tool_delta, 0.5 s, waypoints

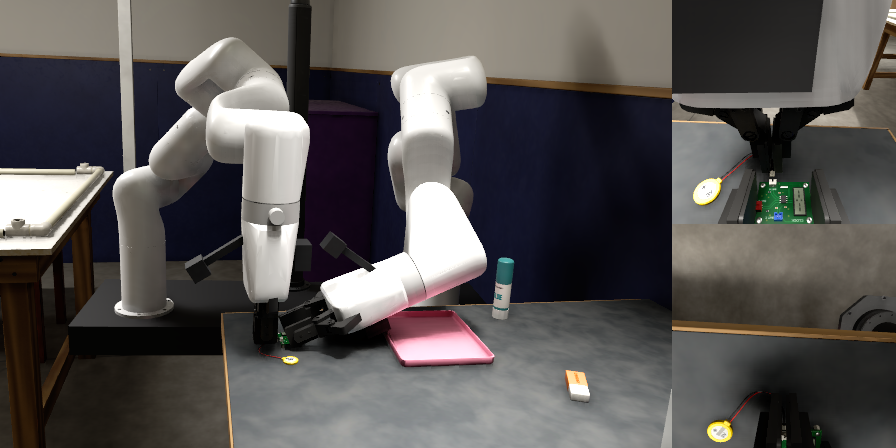R -82 348 825, -3 100 0, -26 -1 97, 3. L -35 356 848, -90 37 -23, -25 0 97, 39. Camera 381, 1 24 97, 100 -4 0

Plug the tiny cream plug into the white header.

R497500499495499501497 L500500500500500500461
